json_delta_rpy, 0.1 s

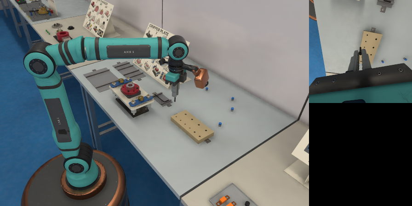R 549 -161 1043, 0 -1 -100, 80 60 0, 9. Base. Camera 110 -1021 1700, 29 75 -59, 93 -37 -1

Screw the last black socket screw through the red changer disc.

{"arm": {"position": {"x": -14.0, "y": 19.7, "z": 2.9}, "rotation": {"roll": 0.2, "pitch": -0.1, "yaw": 4.3}, "grip": 0.04}}
